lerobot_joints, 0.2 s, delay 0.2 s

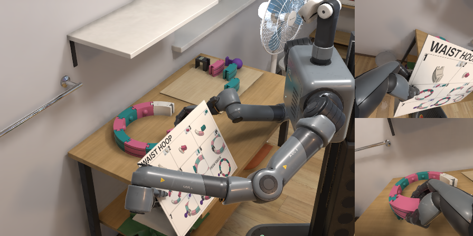R joints -15 12 -29 128 -25 -58 93, 511 -129 92, 53 52 -67, 71 -70 2, 32, tips 17 21 123, 26 69 125, 6 70 125, -15 70 121. L joints 45 48 -15 60 97 -104 13, 581 301 148, -67 -55 -50, -74 44 51, 0, tips 17 -39 124, 24 -52 125, 6 -53 124, -13 -54 121. Torso joints 613. Camera 510 1409 1205, 1 -82 -57, -100 0 -2
{"right_j1.pos": -14.7, "right_j2.pos": 11.6, "right_j3.pos": -29.4, "right_j4.pos": 128.0, "right_j5.pos": -25.4, "right_j6.pos": -58.4, "right_j7.pos": 92.7, "right_grip.pos": 34, "right_thumb_x.pos": 16.7, "right_thumb_y.pos": 20.8, "right_thumb_z.pos": 123.5, "right_index_x.pos": 25.6, "right_index_y.pos": 69.4, "right_index_z.pos": 124.6, "right_middle_x.pos": 5.6, "right_middle_y.pos": 69.7, "right_middle_z.pos": 124.6, "right_ring_x.pos": -14.6, "right_ring_y.pos": 69.7, "right_ring_z.pos": 121.0, "left_j1.pos": 45.1, "left_j2.pos": 47.8, "left_j3.pos": -14.8, "left_j4.pos": 60.4, "left_j5.pos": 96.9, "left_j6.pos": -103.8, "left_j7.pos": 13.2, "left_grip.pos": 0, "left_thumb_x.pos": 17.3, "left_thumb_y.pos": -39.1, "left_thumb_z.pos": 123.7, "left_index_x.pos": 23.9, "left_index_y.pos": -52.0, "left_index_z.pos": 125.4, "left_middle_x.pos": 5.6, "left_middle_y.pos": -53.1, "left_middle_z.pos": 124.1, "left_ring_x.pos": -13.2, "left_ring_y.pos": -53.9, "left_ring_z.pos": 120.9, "t1.pos": 613.1}

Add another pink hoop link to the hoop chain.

{"right_j1.pos": -15.4, "right_j2.pos": 11.5, "right_j3.pos": -29.3, "right_j4.pos": 126.7, "right_j5.pos": -25.9, "right_j6.pos": -56.6, "right_j7.pos": 93.3, "right_grip.pos": 18, "right_thumb_x.pos": 19.9, "right_thumb_y.pos": 54.8, "right_thumb_z.pos": 111.8, "right_index_x.pos": 23.6, "right_index_y.pos": 50.4, "right_index_z.pos": 118.8, "right_middle_x.pos": 5.6, "right_middle_y.pos": 58.7, "right_middle_z.pos": 121.4, "right_ring_x.pos": -14.6, "right_ring_y.pos": 64.0, "right_ring_z.pos": 119.4, "left_j1.pos": 45.1, "left_j2.pos": 47.8, "left_j3.pos": -14.9, "left_j4.pos": 60.5, "left_j5.pos": 96.9, "left_j6.pos": -103.8, "left_j7.pos": 13.4, "left_grip.pos": 0, "left_thumb_x.pos": 24.1, "left_thumb_y.pos": -71.1, "left_thumb_z.pos": 107.7, "left_index_x.pos": 21.9, "left_index_y.pos": -30.0, "left_index_z.pos": 115.0, "left_middle_x.pos": 5.6, "left_middle_y.pos": -45.3, "left_middle_z.pos": 120.2, "left_ring_x.pos": -14.2, "left_ring_y.pos": -50.7, "left_ring_z.pos": 119.7, "t1.pos": 613.2}
